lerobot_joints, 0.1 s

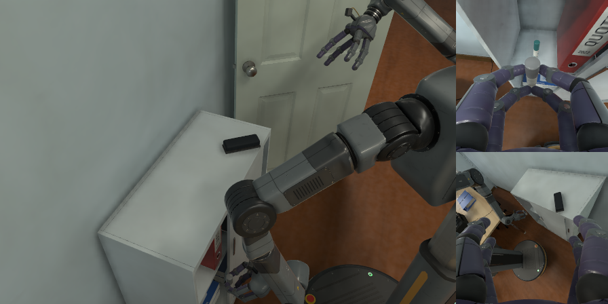R joints 55 40 -37 111 112 -87 79, 553 7 1245, -22 76 -62, 92 -5 -40, 151, tips 22 -87 176, 22 87 176, -22 87 176, -22 -87 176. L joints 13 69 -112 93 -30 -74 -96, 204 539 638, 49 59 -64, 77 -63 0, 19, tips 22 19 175, 22 -19 175, -22 -9 172, -22 7 171. Torso joints 745. Camera -397 800 1883, 68 -27 -68, -37 -93 0
{"right_j1.pos": 55.4, "right_j2.pos": 40.3, "right_j3.pos": -37.3, "right_j4.pos": 111.0, "right_j5.pos": 111.7, "right_j6.pos": -87.4, "right_j7.pos": 78.5, "right_grip.pos": 100, "right_thumb_x.pos": 22.1, "right_thumb_y.pos": -87.4, "right_thumb_z.pos": 176.0, "right_index_x.pos": 22.1, "right_index_y.pos": 87.2, "right_index_z.pos": 176.1, "right_middle_x.pos": -22.1, "right_middle_y.pos": 87.2, "right_middle_z.pos": 176.1, "right_ring_x.pos": -22.1, "right_ring_y.pos": -87.2, "right_ring_z.pos": 176.1, "left_j1.pos": 13.2, "left_j2.pos": 68.7, "left_j3.pos": -112.4, "left_j4.pos": 92.5, "left_j5.pos": -29.9, "left_j6.pos": -74.2, "left_j7.pos": -96.1, "left_grip.pos": 13, "left_thumb_x.pos": 22.1, "left_thumb_y.pos": 19.0, "left_thumb_z.pos": 175.4, "left_index_x.pos": 22.1, "left_index_y.pos": -19.4, "left_index_z.pos": 174.9, "left_middle_x.pos": -22.1, "left_middle_y.pos": -8.9, "left_middle_z.pos": 171.8, "left_ring_x.pos": -22.1, "left_ring_y.pos": 7.4, "left_ring_z.pos": 171.0, "t1.pos": 744.6}

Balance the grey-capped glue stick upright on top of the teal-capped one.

{"right_j1.pos": 55.4, "right_j2.pos": 40.3, "right_j3.pos": -37.3, "right_j4.pos": 110.9, "right_j5.pos": 111.7, "right_j6.pos": -87.4, "right_j7.pos": 78.5, "right_grip.pos": 100, "right_thumb_x.pos": 22.1, "right_thumb_y.pos": -87.4, "right_thumb_z.pos": 176.0, "right_index_x.pos": 22.1, "right_index_y.pos": 87.2, "right_index_z.pos": 176.1, "right_middle_x.pos": -22.1, "right_middle_y.pos": 87.2, "right_middle_z.pos": 176.1, "right_ring_x.pos": -22.1, "right_ring_y.pos": -87.2, "right_ring_z.pos": 176.1, "left_j1.pos": 13.4, "left_j2.pos": 69.0, "left_j3.pos": -112.3, "left_j4.pos": 92.4, "left_j5.pos": -29.9, "left_j6.pos": -73.5, "left_j7.pos": -96.2, "left_grip.pos": 3, "left_thumb_x.pos": 22.1, "left_thumb_y.pos": 10.0, "left_thumb_z.pos": 171.3, "left_index_x.pos": 22.1, "left_index_y.pos": -6.1, "left_index_z.pos": 170.3, "left_middle_x.pos": -22.1, "left_middle_y.pos": -6.9, "left_middle_z.pos": 170.5, "left_ring_x.pos": -22.1, "left_ring_y.pos": 4.9, "left_ring_z.pos": 169.9, "t1.pos": 744.6}
